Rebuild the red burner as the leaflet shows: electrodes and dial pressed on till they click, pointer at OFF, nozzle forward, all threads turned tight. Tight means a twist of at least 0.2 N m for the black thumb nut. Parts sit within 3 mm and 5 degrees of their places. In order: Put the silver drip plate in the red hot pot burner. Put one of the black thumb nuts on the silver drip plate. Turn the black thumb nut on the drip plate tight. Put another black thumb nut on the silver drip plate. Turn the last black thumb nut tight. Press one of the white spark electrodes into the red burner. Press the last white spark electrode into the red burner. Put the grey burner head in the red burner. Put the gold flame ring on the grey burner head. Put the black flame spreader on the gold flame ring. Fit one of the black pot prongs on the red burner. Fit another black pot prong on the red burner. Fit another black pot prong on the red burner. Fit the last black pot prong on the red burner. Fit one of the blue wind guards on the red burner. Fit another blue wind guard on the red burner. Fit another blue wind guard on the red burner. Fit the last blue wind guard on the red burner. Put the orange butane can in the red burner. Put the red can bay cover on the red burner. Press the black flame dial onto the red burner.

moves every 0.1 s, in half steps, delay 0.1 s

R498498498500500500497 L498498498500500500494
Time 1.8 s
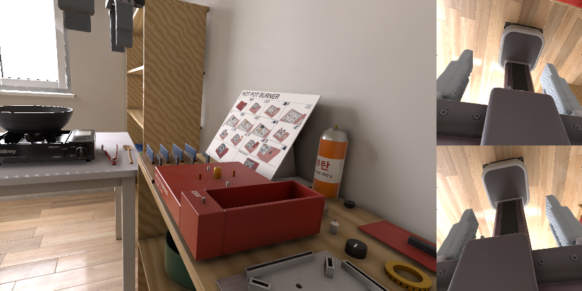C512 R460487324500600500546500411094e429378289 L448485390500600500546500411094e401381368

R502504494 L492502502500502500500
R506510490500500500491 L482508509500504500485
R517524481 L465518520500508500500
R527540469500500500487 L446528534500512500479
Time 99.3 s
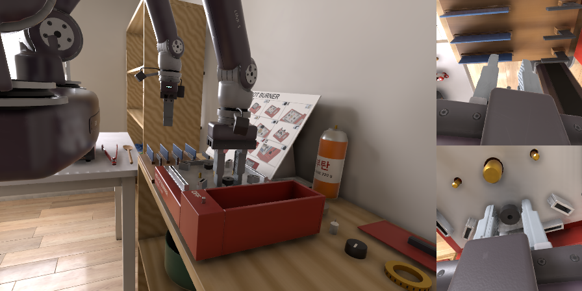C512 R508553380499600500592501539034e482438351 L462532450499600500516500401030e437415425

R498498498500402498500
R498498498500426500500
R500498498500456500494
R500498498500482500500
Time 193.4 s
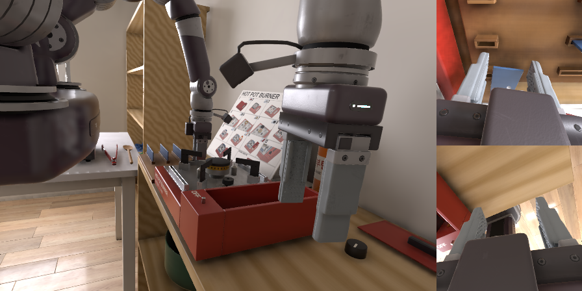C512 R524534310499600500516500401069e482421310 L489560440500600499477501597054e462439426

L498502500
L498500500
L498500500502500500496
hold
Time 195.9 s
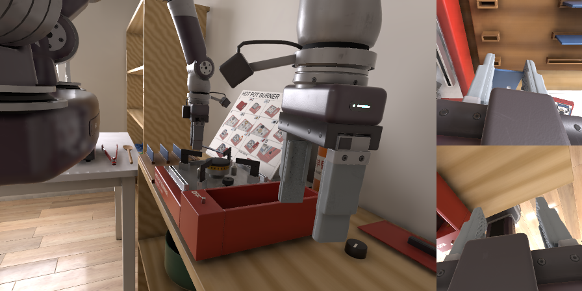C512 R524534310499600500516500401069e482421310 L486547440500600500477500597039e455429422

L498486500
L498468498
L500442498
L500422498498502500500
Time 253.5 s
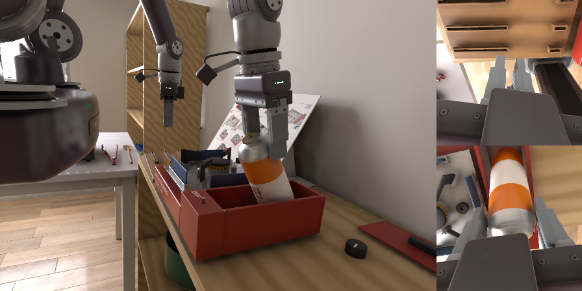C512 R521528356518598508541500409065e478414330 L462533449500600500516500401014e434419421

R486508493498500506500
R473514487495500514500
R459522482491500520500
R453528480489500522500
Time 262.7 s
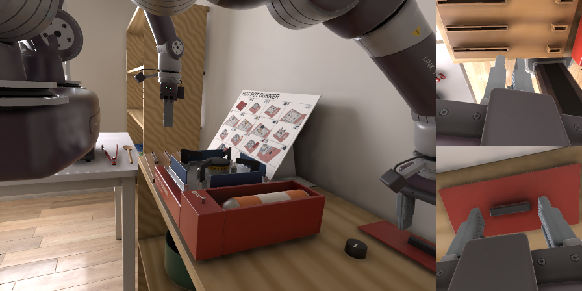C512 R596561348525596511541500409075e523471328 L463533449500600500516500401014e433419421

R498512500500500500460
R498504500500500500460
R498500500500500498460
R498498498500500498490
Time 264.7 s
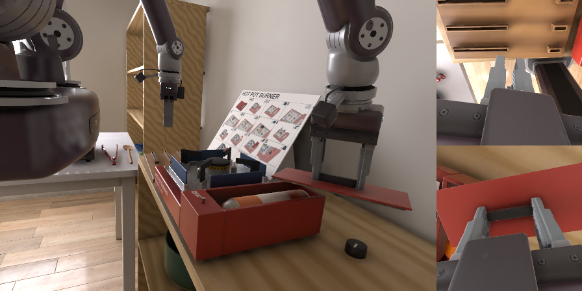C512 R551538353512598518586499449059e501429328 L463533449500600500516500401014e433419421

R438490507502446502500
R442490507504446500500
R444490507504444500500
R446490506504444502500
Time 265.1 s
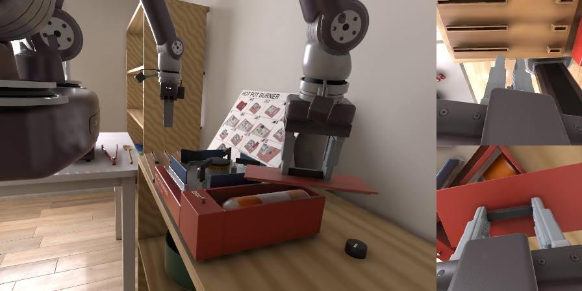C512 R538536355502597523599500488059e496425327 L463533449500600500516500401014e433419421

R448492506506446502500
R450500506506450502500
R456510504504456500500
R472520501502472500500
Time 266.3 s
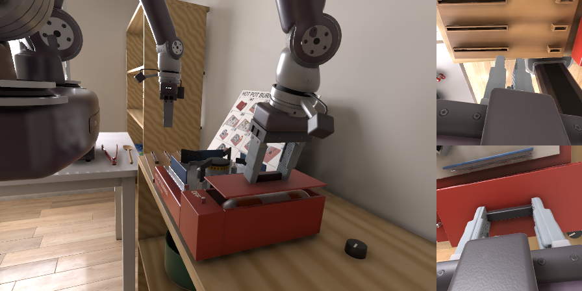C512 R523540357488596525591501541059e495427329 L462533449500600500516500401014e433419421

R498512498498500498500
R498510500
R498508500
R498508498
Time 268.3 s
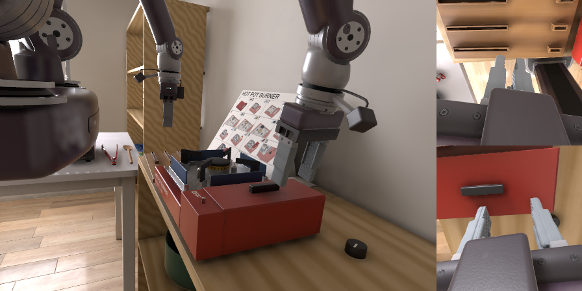C512 R537540354491598515585499553056e500430329 L462533449500600500516500401014e433419421

R599532473485474485500
R585540478487478487500
R561550485490484492500
R536558492494490494500
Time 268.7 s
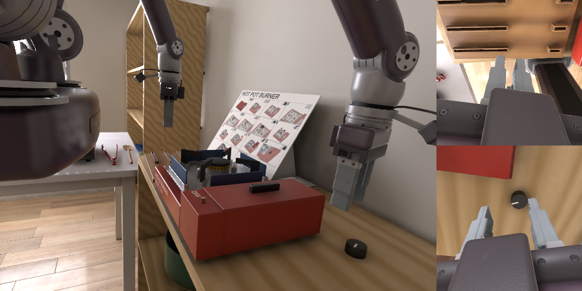C512 R559547348497600503573500569050e511444330 L463533449500600500516500401014e433419421

R514550495
R502532498
R498514500
R498504500500500498500
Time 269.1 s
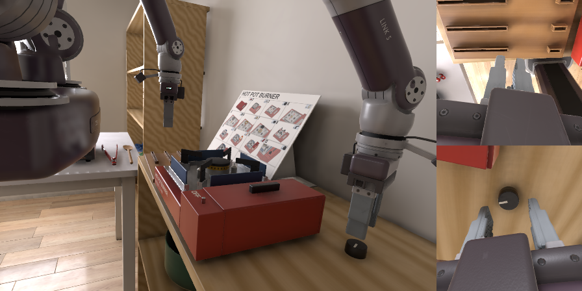C512 R564557347499600500570501572050e515453331 L463533449500600500516500401014e433419421

hold
hold
R496512498
R496524498
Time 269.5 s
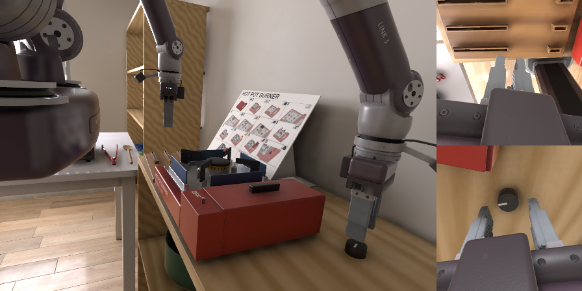C512 R564558347499600500570500572050e515453332 L463533449500600500516500401014e433419421

R496532498
R498534500500500498500
R498526500
R498512500500500500460
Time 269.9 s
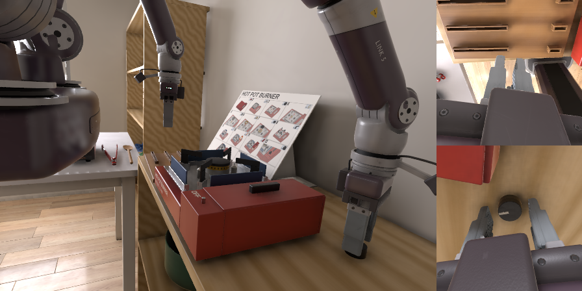C512 R563565347500600500570500572050e517458332 L463533449500600500516500401014e433419421

R498504500500500500460
R500500500500500498464
hold
R500498498
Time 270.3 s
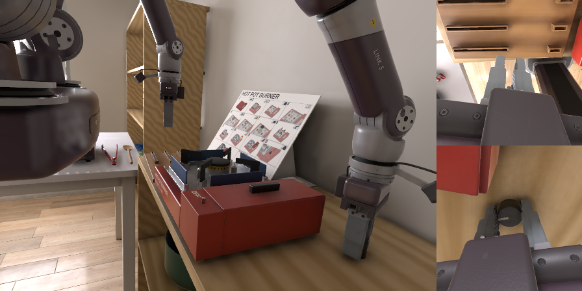C512 R563567347500600500570500572033e517460332 L462533449500600500516500401014e433419421

R500486498
R496470498500502500500
R480456489500514500500
R463446476500530500500
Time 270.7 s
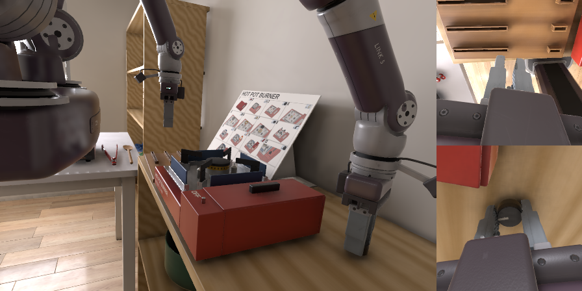C512 R563564347500600500570500571033e516457332 L463533449500600500516500401014e433419421

R438446459500550502500
R418448448500570502500
R404448448500582502500
R398446455500586504500
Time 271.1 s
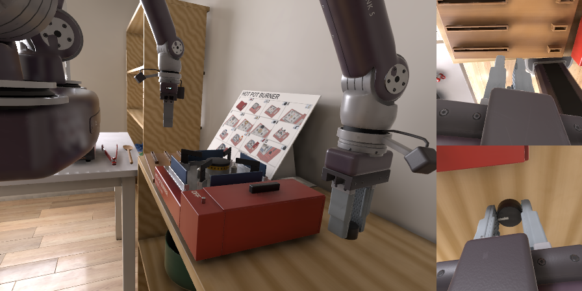C512 R551553339501600500591499542033e509441327 L463533449500600499516499401014e433419421

R393446469500588504500
R391446483500588504500
R390444499500588504500
R391444513500588504500
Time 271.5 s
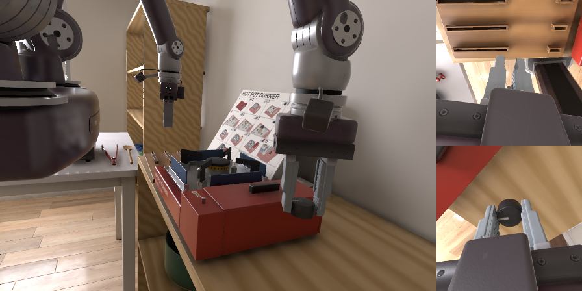C512 R529541333501600500597499477033e493424323 L463533449500600499516500401014e433419421

R393448525500586504500
R396452535502582502500
R408466536502570502500
R427484531502556504500
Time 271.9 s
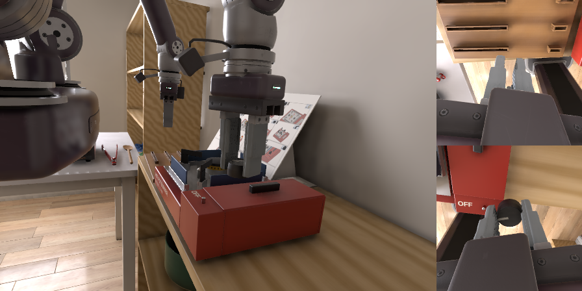C512 R506530338502600499563498423033e473412322 L462533449500600500516500401014e434420421

R459506518502532504500
R486520505502512502500
R498516500
hold
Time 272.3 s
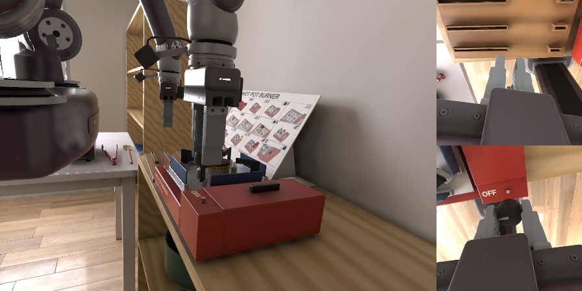C512 R496530342500600499541499409033e468411324 L462533449500600500516500401014e433419421

hold
hold
R498512498
R498528500
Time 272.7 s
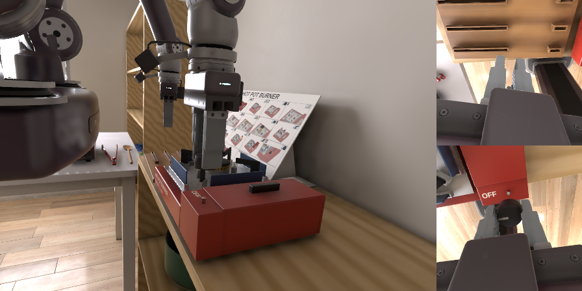C512 R496531342500600500540500409033e469412324 L462533449500600500516500401014e433419421

R500540500
R500544500
R500538500
R498526498
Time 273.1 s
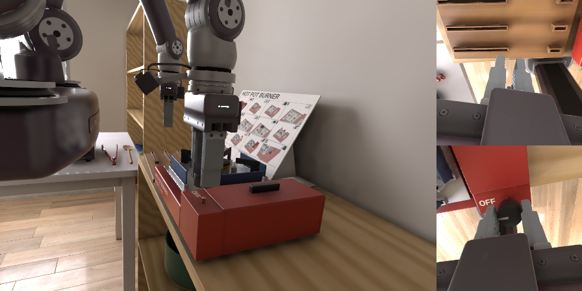C512 R496539342500600500540500409033e475416328 L463533449500600500516500401014e433419421

R498516498
R498510498
R498508500
R498508498
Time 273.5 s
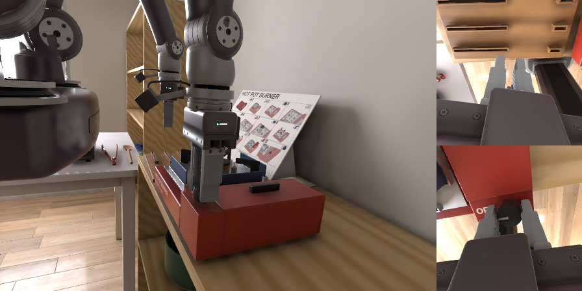C512 R496543342500600500541500409033e478419330 L462533449500600500516500401014e433419421

hold
hold
hold
R498502498
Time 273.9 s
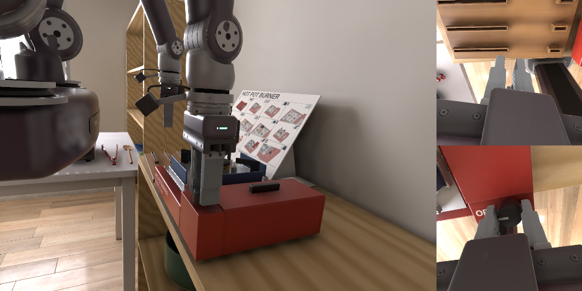C512 R496545342500600500540500409033e479420331 L463533449500600500516500401014e433419421

R498506498
R498512498
R498514498
R498518498
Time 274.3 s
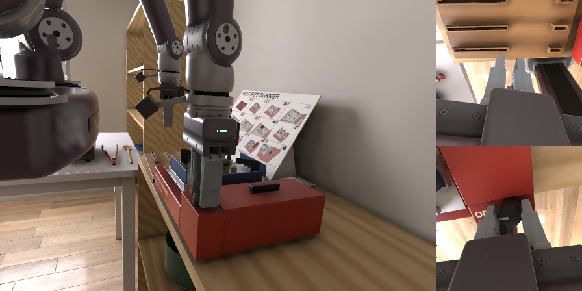C512 R496545342500600500541500409033e480421332 L462533449500600500516500401014e433419421

R498520498
hold
hold
R498514498
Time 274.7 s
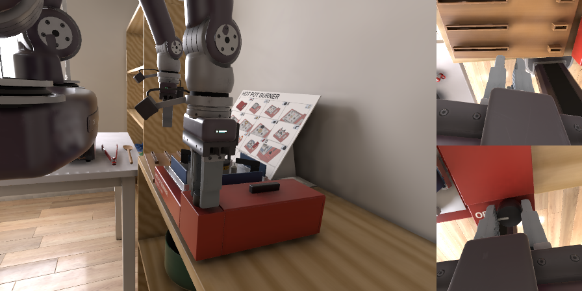C512 R496546342501600500540500409033e480421332 L462533449500600500516500401014e434419421

R498508498
R498502498
R498496498
hold
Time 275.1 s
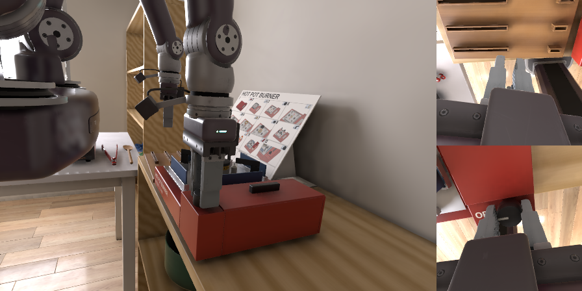C512 R496546342501600500540500409033e480421332 L462533449500600499516500401014e433420421

hold
R498494498
R498492498
hold
hold
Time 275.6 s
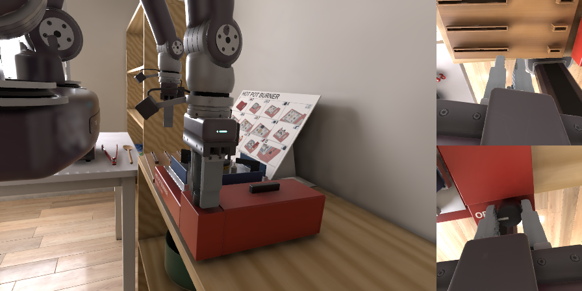C512 R496546342500600500540500409033e480421332 L463533449500600499516500401014e433419421

R498492498500500500511
hold
hold
hold
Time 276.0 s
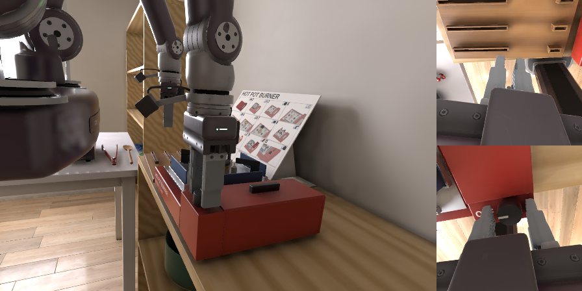C512 R496545342501600500540500409044e479421331 L462533449500600500516500401014e433419421

R498494500
R498480500
R504464490500502500500
R515450477500504500500
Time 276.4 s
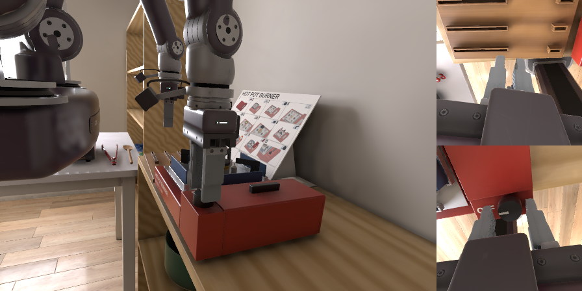C512 R496542342500600500540500408044e478419330 L463533449500600499516499401014e433419421

R534448458500510502500
R557454433500516502500
R572458417498518500500
R576460411498520500500
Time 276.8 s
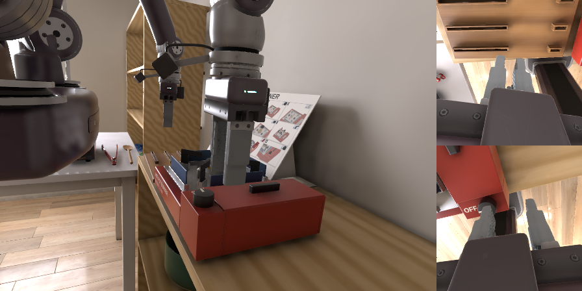C512 R506531331500600501532501405044e474413321 L462533449500600499516499401014e433419421

R572460415498518500500
R564464421498516500500
R549472438496514500500
R532482459496510498500
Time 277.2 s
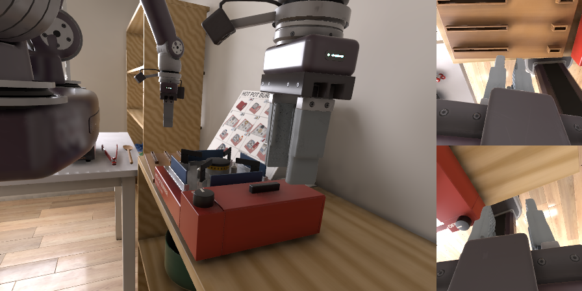C512 R521523314499600501520502402044e477412312 L463533449500600499516499401014e433419421

R517490477
R506494490498502500500
hold
hold
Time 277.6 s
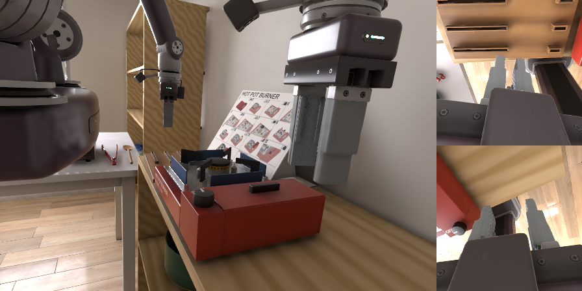C512 R524521310499600500516500401044e478412309 L463533449500600500516500401014e433419421

R498500498
hold
hold
hold
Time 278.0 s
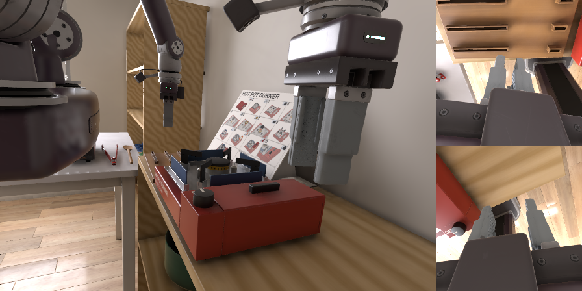C512 R524521310499600500516500401044e478412309 L463533449500600500516500401014e433419421

hold
hold
hold
hold
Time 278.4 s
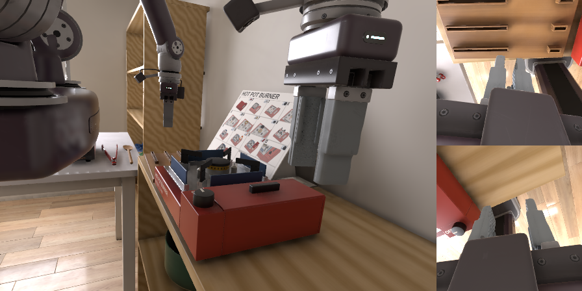C512 R524521310499600500516500401044e479412309 L463533449500600500516500401014e433419421

done
